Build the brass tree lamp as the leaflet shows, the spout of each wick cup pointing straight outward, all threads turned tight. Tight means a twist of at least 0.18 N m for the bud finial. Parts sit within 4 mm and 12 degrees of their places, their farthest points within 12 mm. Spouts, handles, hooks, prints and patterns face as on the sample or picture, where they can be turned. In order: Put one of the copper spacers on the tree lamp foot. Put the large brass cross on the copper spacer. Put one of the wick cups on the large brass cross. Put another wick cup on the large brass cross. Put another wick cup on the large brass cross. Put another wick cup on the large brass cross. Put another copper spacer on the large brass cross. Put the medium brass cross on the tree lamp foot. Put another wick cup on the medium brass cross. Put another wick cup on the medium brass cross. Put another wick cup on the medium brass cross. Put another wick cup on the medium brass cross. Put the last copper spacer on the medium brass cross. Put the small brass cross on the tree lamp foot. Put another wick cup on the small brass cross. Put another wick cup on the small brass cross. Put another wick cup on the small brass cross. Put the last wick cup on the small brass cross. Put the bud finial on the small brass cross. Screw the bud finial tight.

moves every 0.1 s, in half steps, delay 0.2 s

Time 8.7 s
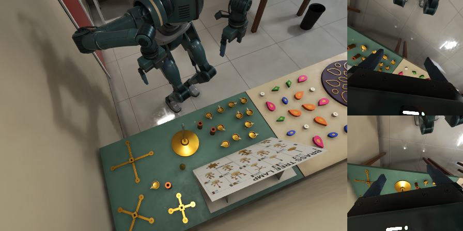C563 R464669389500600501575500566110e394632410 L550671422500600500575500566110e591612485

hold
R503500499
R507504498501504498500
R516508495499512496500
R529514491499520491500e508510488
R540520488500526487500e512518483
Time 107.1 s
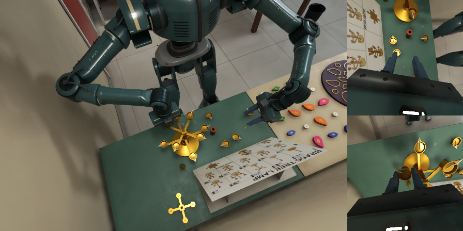C563 R475688334500600501591500541032e401625345 L554692337445583501500499600041e613647404

L419564496500534500500
L431558498500528500500
L452548498500518500500
L472536501
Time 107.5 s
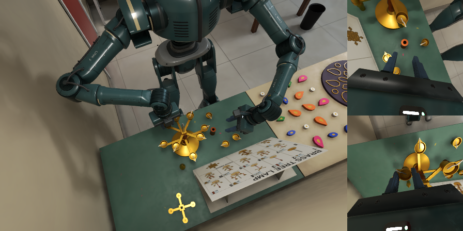C563 R475688334500600501591500541032e401625345 L536706336447583515527500596041e599652394

L485524501498502499500
L493516502
L496508501500500500500
L497506501
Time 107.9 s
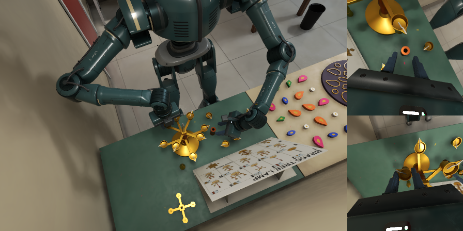C563 R475688334500600501591500541032e401625345 L530713337448584518533500595041e594654392

hold
hold
hold
R500502500500500500512 L490516503
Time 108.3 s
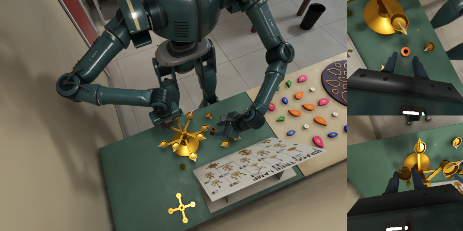C563 R475688334500600501591500541032e401625345 L530714337448584518533500595041e594655392

L481532506
L476540509
R500496500 L478534507
R500476500 L481528506
R499456497500502500500 L488520504500500500460
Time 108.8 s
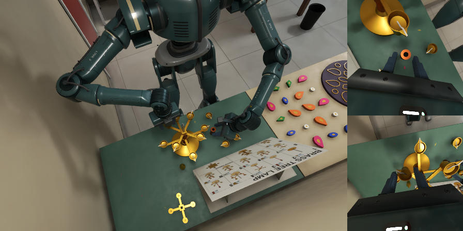C563 R475688334500600501591500541044e401625345 L526720338448584518533500595041e591658392

R497452490500510500500 L493510502
R498462482502520501511
R496478473504530501500
R496490469506536502500
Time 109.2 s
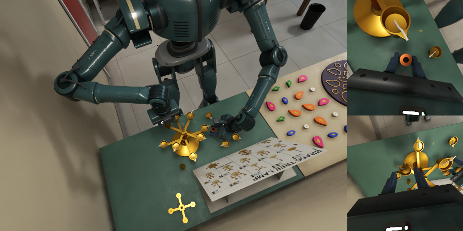C563 R474680333500600501593500537044e400623345 L524723339448584518533500595025e589659392

R493498466506538502500
R494500466506538500500 L501496498
R494500466504538499500 L500476494500498500500
R494500466504540499500 L501452485500494500500
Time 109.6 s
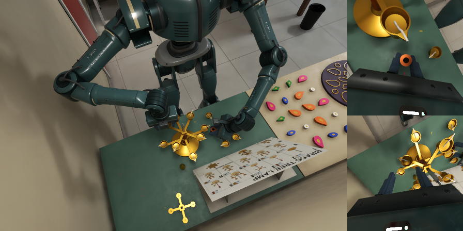C563 R473678327499600505599500512055e401622344 L524723339448584518533500595025e589659392

R494498466506540500500 L500428464500488500500
R494498466506538500500 L500416443500482500500
R494498466504538499500 L501408429500476500500
R494498466504538499500 L500410424500474500500
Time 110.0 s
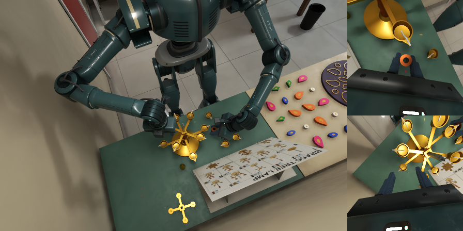C563 R472678320502600510599500484055e402623344 L524713334447584515527500596025e591654389

R494498466505538497500 L501410422500474500500
R495500465505538497500 L498410425499474502500
R495500465503540497500 L486406436500470500500
R497498465503540497500 L470404452500468500500
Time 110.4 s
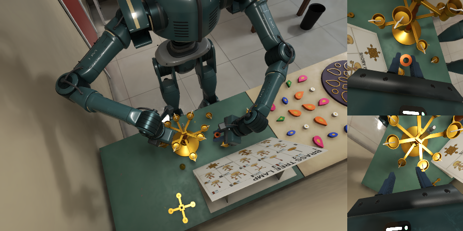C563 R471678313506599513591500457055e403623343 L524694318446584505509499600025e588644382

R496498467503538497500 L450408479498466499500
R496500467505538497500 L433416505498468499500
R499502466503538497500 L423428529500470500500
R501506466503538497500 L416438541501472503500e492490493
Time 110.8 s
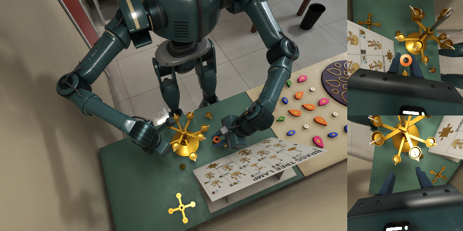C563 R470678305511598513575500434055e404623343 L516675310446584492486500599025e587636378

R502510469502538494500 L418446548501472503500
R504512470502538494500 L422450550500474500500
R506514470502540494500 L435460541500480500500
R508516471503540497500 L449474531502486501500
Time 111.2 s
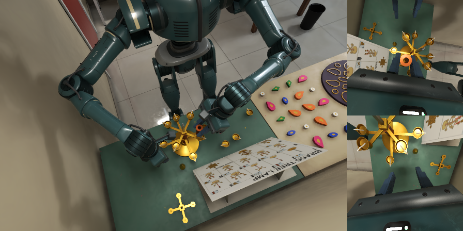C563 R470679299518598512554500416055e405624342 L500662319448584482466500594025e584633376

R508518471501538496500e505504497 L466488518502490501500
R510520472500538494500e503502499 L477498511500494500500
R511522474500538494500 L487502506500496500500
R511522474502538494500 L492504504
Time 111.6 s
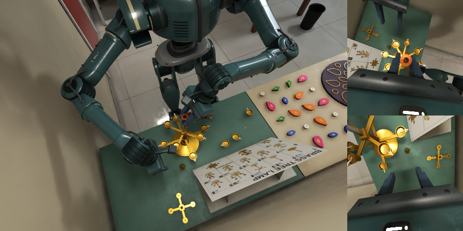C563 R472683293523597508529501404055e406626341 L490658325451584477457499590025e580631374

R512524472502538494500 L498506499
R510524472499538496500
R512524472497538495500
R510522472497540495500 L500500500
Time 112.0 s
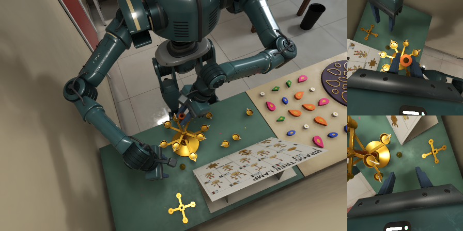C563 R474687287529596502501502400055e408628341 L489659325451584477456499590025e580632374

R510524472500540494500
R510524472497538495500
R510522472497538495500
R509522473497538495500
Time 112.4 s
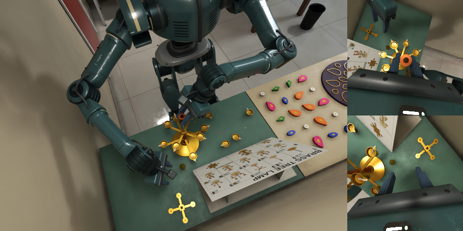C563 R476692281531595493473502404055e410630340 L489659325451584477456499590025e580632374

R510524472497540495500
R510524472497540495500
R510522472496538494500
R507524473495538496500
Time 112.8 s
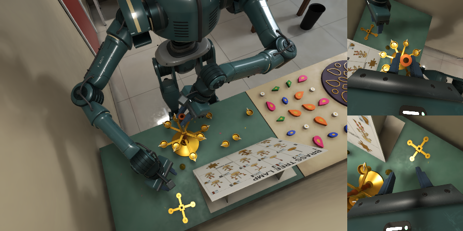C563 R478697275531594483447502415055e412633340 L489659325451584477456499590025e580632374

R507524473497538497500
R508522471497538497500
R506522470495540496500
R507522473495540496500
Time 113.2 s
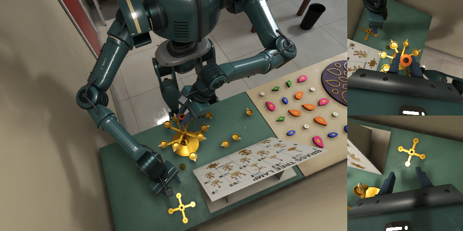C563 R480702269527592473426502433055e416636338 L489659325451584477456499590025e580632374

R507524473494540498500
R508524471494538498500
R507526473494534498500
R504526476496530499500
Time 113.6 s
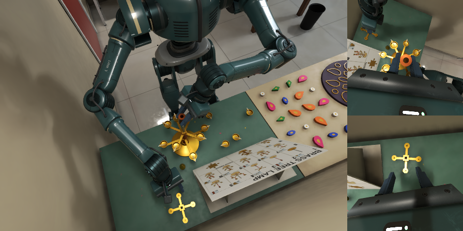C563 R481707263519591463410501456055e422639337 L489659325451584477456499590025e580632374

R503528480496522499500
R504528482498512499500
R502524488
R502516494
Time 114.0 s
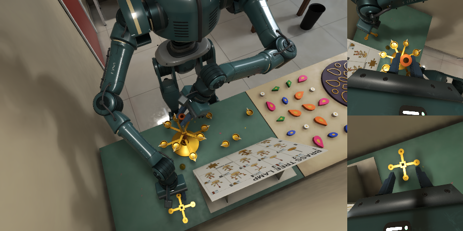C563 R482713258513590457403501474055e429642336 L489659325451584477456499590025e580632374

R501510496
R501506498
hold
hold
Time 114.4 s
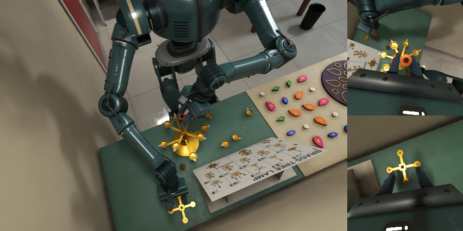C563 R483716257512590457403501475055e431643336 L489659325451584477456499590025e580632374

hold
R502512494 L500506500
R504524487 L500514500
R506532483 L500518500
R505530485 L500518500
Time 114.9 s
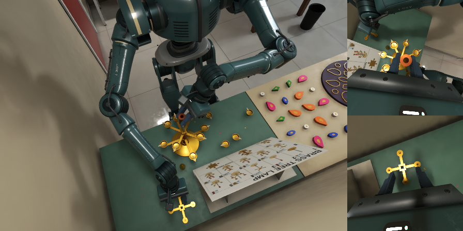C563 R483718256512590457403501475055e433644336 L489660325451584477456499590025e580633374

R504528487 L500520500
R504524487 L500522500
R504520489 L500522500
R500514494500500500460 L500522500
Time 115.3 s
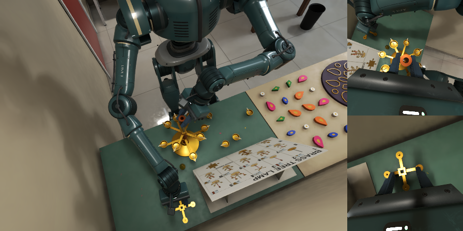C563 R484724253512590457403501475055e441647336 L489664325451584477456499590025e580635375

R501506498498500499460 L500532500
R500502500497502501460 L500544500
R500500500499500502460 L499554502
R498500499502500501464 L500552500
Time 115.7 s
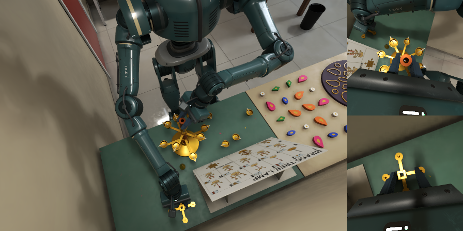C563 R484726252513589457403501475040e443648336 L489670325451584477456499590025e580638376

L502544501
R500500500 L500530500
L500520500
L500512500
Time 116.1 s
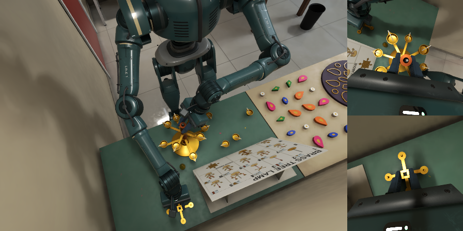C563 R484726252512590457403501475022e444648336 L489680325451584477456499590025e580643378

hold
L500502500
hold
hold
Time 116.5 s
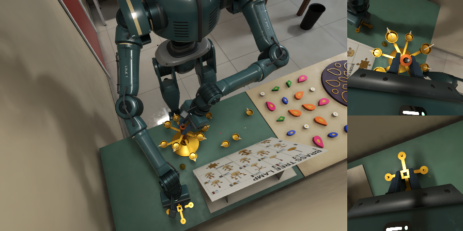C563 R484726252512590457403501475022e444648336 L489682325451584476456500590025e580643378

R501476503500496500500 L500502500500500500512
R501452509500492500500
R497430522498480499500
R495424539500468500500 L501496503
R493420546500462500500 L511478506
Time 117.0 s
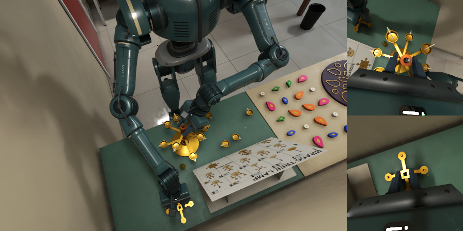C563 R484719254515589458405501469022e435644335 L489682325451584476456499590037e580643378

R494424549501460498500e423460508 L522460510500498500513
R494426549501460498500 L540456518501494498500
R497426547500460500500 L556468527501488498500
R496426549500460500500 L576498536501476496500
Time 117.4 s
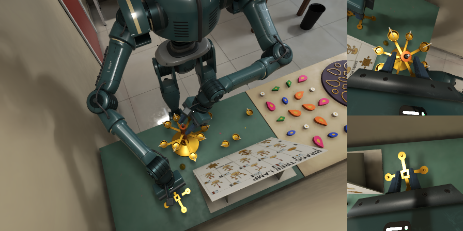C563 R483703264526589463417501444022e419636338 L493676327451584476455500589050e584641379

R496426549500460500500 L589526543504468495500
R494426549500460500500 L594542547506464496500
R494426549500460500500 L596544547506462496500
R494426549501460498500 L596546547504462495500
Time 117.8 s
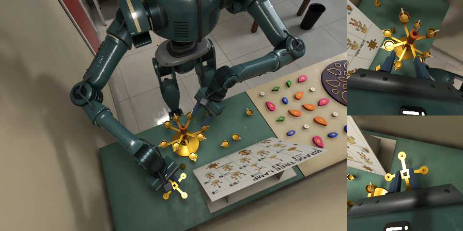C563 R482688274535589472436501423022e408630341 L510679335460586468437499578050e599643388

R496428549501460498500 L596546547504462495500
R497432552500458500500 L595546549506462496500
R502440558500458500500 L595544549508464496500
R507448561500460500500 L594544547508464496500
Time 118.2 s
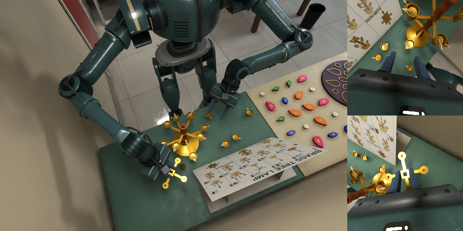C563 R481674285542589483461501408022e402625344 L531688345472588461418499558050e612647403

R511456567500460500500 L596544547506462496500
R518464572502460501500 L595544549506462496500
R521470575502460501500 L595544549507464498500
R526478579500460500500 L595544549507464498500
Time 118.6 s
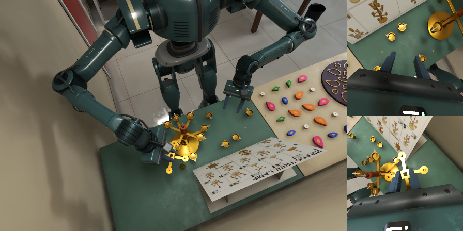C563 R483664298545589495488501401022e399622346 L550697355485590460406499534050e621648420

R527484581501462498500 L593544549507464498500
R527486581501462498500 L583544543505466497500
R525486576502464501500e504494495 L568544531504472499500
R523490563500470500500 L543540517503482499500
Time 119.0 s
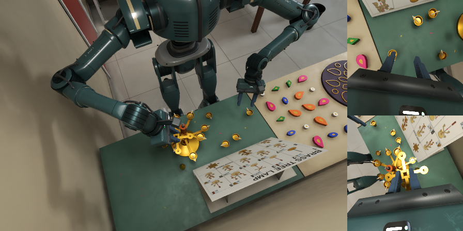C563 R488661315545589508516501401022e398622347 L569707365496592461400499509050e626645437

R517494548500478500500 L524532504502492501500
R511502531500484500500 L507524498
R508506520502490501500 L501516496
R507508511 L499510497
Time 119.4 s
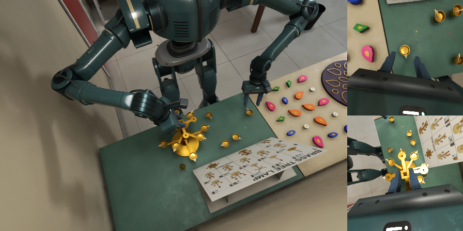C563 R492659325543589515533500406022e400621345 L576714366499593463400499501050e627645441

R504506506 L499506497
R502504501
R500502500
hold
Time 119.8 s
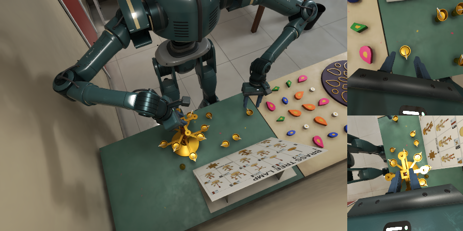C563 R493661327542589517535501406022e400622345 L575715366498593463400499501050e626646440

R500500500
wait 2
R498506499 L502512494e499502491
R498512499 L502526488e496508488
R498518499 L501532485e491514484
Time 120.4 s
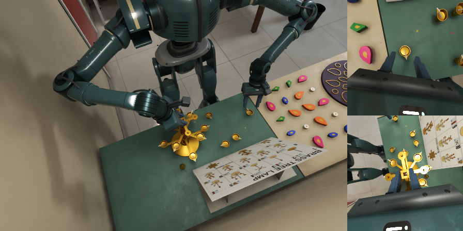C563 R493662327542589517535501406022e400622345 L575716366499593463400499501050e626646440

R498518499 L498532487
R500520500 L499530489
R500520500 L499526489
R499520502 L501520492
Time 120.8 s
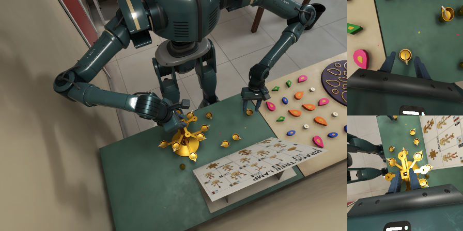C563 R492666327542589517535501406022e400623346 L575723363499593463400499501050e624649437

R499520502 L500514494501500498460
R500520500 L499506496501500498460
R500520500 L501502498500500500460
R500514500 L502500501500500500462
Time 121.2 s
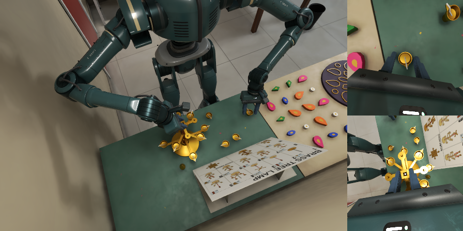C563 R492670327542589517535501406022e400625346 L575726361499593463400499501038e623651435

R500506500
L500500500
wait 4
R500502500500500500513 L492476497
L480452495
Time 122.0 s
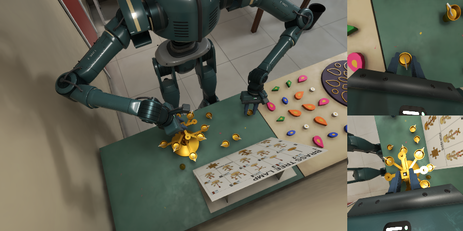C563 R492672327542589517535501406022e400626346 L575726361499593463400499501030e623651436

L455434489
R498496499 L427430484
R492478497 L412426479500502500500e474516432
R484460490501500498508 L408428477e468516421
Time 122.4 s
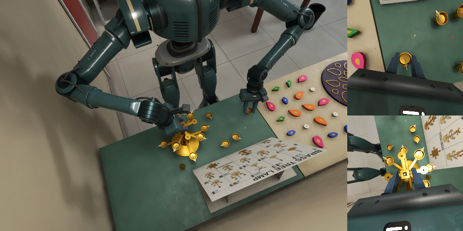C563 R492672327542589517535501406035e400626346 L569716360499593463400499501030e622651431

R471456480 L408430477e459516416
R459468465501498496500 L406430479e447516412
R451496445503496492500 L407430477e440510410
R447526431506496489500 L407434477e432506407
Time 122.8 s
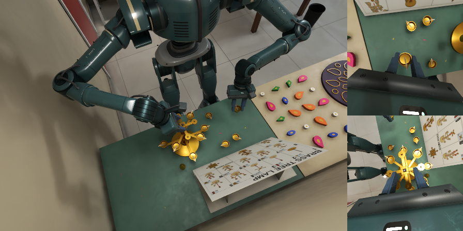C563 R488665324543589517535501406043e397622348 L550701356499593463400500502030e613654414

R447550425506496487500 L405436476e426498407
R455560428505496485500 L402438477500502500500e428468402
R469574435505496485500 L400438477e432436397
R484586442504494487500 L400440477e428420402
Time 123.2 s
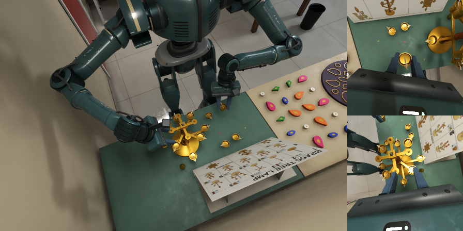C563 R478671310550584522538502407043e396625350 L531687351499593463400500502030e598653394

R500596451504494487500 L401442475e422430419
R509598461504496487500 L401444475499502502500e415432433
R517602468506496487500 L400446477e410442446
R520600471504496489500 L404448478e411440457
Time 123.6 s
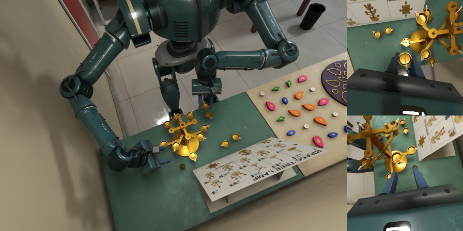C563 R475689299558577527541501409043e404634345 L510675346499593463400500503030e581637376

R522590478503498491500 L420458481e428442469
R520574484502498494500 L437468485
R517554493501498496500 L458482488
R515536499 L472492490
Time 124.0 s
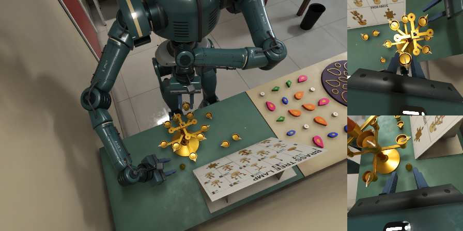C563 R479708293563571531543501410043e419645341 L492665342499593463400500504030e565626369

R510522501 L487502494
R508514503 L495506496
R503508503 L499506497
R504504501 L500504500
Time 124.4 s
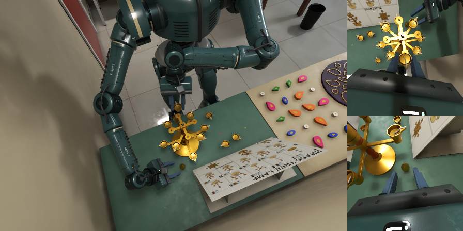C563 R482715293564570532544501410043e424647340 L486664341498593463400500504030e562626369

L500502500
hold
hold
hold
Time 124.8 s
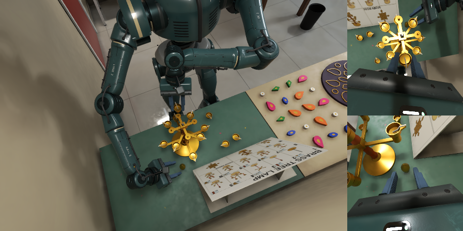C563 R483716293564570532544501410043e424648340 L486665340498593463400499504030e562626369

L501502492
L499504483
L500508481
L500510487
L500514494
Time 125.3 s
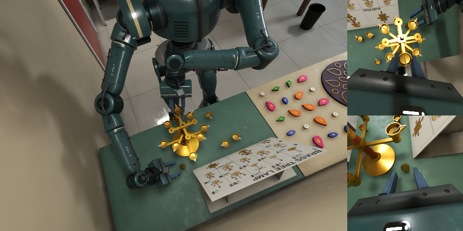C563 R483716293564570532544501410043e424648340 L486666338498593463400500504030e561626369

L501516498
L500516500
L500514500
L500512500
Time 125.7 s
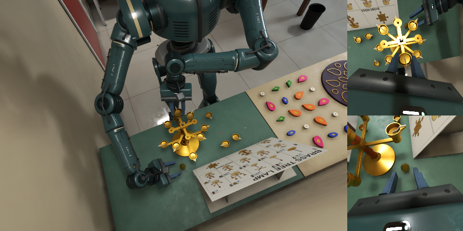C563 R483716293564570532544501410043e424648340 L486669337498593463400499504030e562627369

L500510500
hold
hold
hold
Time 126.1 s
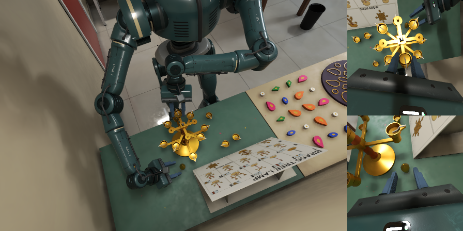C563 R483716293564570532544501410043e424648340 L486671337498593463400499504030e562628369

L500500500500500500514
hold
hold
hold
hold
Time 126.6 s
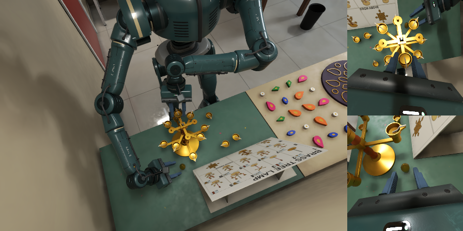C563 R483716293564570532544501410043e424648340 L486671337498593463400499504043e562628369

hold
L501490504
L502470513
L503468528
L508486545501504498500
